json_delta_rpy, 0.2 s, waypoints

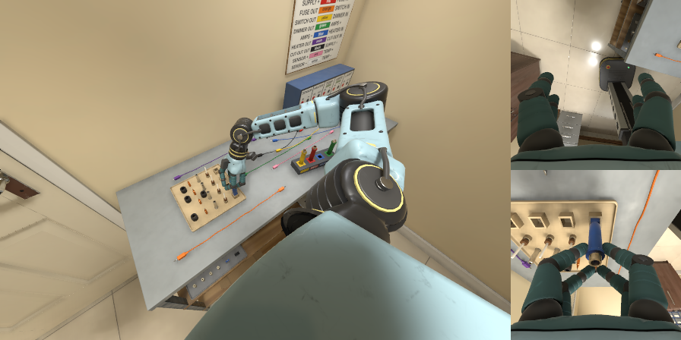R 405 -293 101, 8 33 -94, -97 25 0, 15, tips 19 -16 131, 19 15 131, -19 9 129, -19 -9 129. L 391 269 327, 0 0 -100, 0 -100 0, 112, tips 19 66 131, 19 -66 131, -19 -66 131, -19 66 131. Base. Head -52 50. Camera 101 -61 619, 40 -51 -76, -78 -62 0

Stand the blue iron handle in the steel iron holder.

{"right": {"position": {"x": 0.5, "y": 0.5, "z": 13.1}, "grip": 0.00, "thumb": {"thumb_x": 0.0, "thumb_y": 14.0, "thumb_z": -5.9}, "index": {"index_x": 0.0, "index_y": -22.9, "index_z": -11.0}, "middle": {"middle_x": 0.0, "middle_y": -16.0, "middle_z": -8.0}, "ring": {"ring_x": 0.0, "ring_y": 16.0, "ring_z": -8.0}}, "left": {"position": {"x": 0.3, "y": -0.1, "z": 0.0}}, "base": {"forward": 0.0, "left": -0.1, "turn_left": 0.0}, "head": {"pan": 0.1, "tilt": 0.0}}
